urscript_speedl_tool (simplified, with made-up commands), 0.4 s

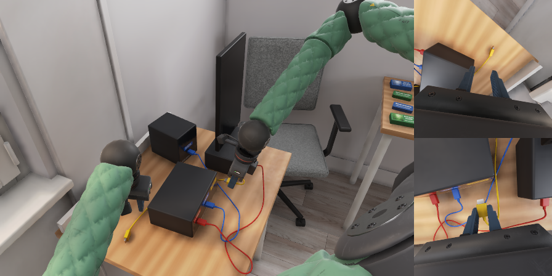R 77 735 690, -23 97 9, 37 0 93, 20. L -210 675 546, -7 98 16, -99 -8 6, 36. Base. Camera 1596, -1 63 78, 100 1 0

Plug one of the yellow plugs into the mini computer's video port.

right: speedl(in_tool([0.000, 0.000, 0.000, 0.00, 0.00, 0.00]), a=5)
right: rq_move(254)
left: speedl(in_tool([0.048, 0.070, -0.003, 0.14, 0.32, -0.45]), a=5)
left: rq_move(171)
set_base([0.000, 0.000, 0.000])
